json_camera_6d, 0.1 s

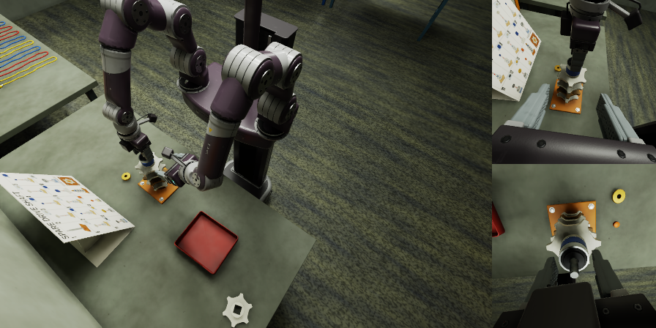R -387 -37 881, -4 51 86, -85 -46 23, 54. L -252 6 764, -68 -13 72, 59 -67 44, 71. Base. Camera 1001, 4 -52 -85
{"right": {"position": [-0.387, -0.037, 0.881], "rotation": [-0.518, 0.721, -0.460, -0.854, -0.464, 0.234], "gripper": 0.054}, "left": {"position": [-0.252, 0.006, 0.764], "rotation": [-0.426, -0.729, -0.536, 0.592, -0.672, 0.445], "gripper": 0.071}, "base": [0.000, 0.000, 0.000]}

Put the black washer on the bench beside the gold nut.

{"right": {"position": [-0.387, -0.037, 0.882], "rotation": [-0.518, 0.721, -0.460, -0.854, -0.464, 0.234], "gripper": 0.014}, "left": {"position": [-0.252, 0.006, 0.764], "rotation": [-0.426, -0.729, -0.536, 0.592, -0.672, 0.445], "gripper": 0.071}, "base": [0.000, 0.000, 0.000]}
